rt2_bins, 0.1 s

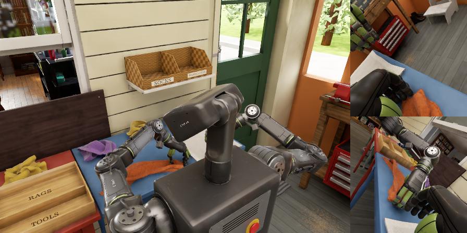R 368 -322 902, 14 32 -94, 42 84 35, 48, tips 15 15 125, 21 78 126, 4 79 125, -12 79 121, -27 81 109. L 444 -167 817, 1 0 -100, 45 89 0, 42, tips 15 -18 124, 21 -75 125, 4 -75 126, -12 -76 122, -28 -78 109. Base. Camera -309 326 1536, 75 -48 -46, -54 -84 -2

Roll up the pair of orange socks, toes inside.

0 128 128 128 128 128 128 128 128 128 128 128 128 128 128 128 128 128 128 128 128 128 128 128 129 127 128 128 128 145 128 128 128 128 128 128 128 128 128 128 128 128 128 128 128 128 128 128
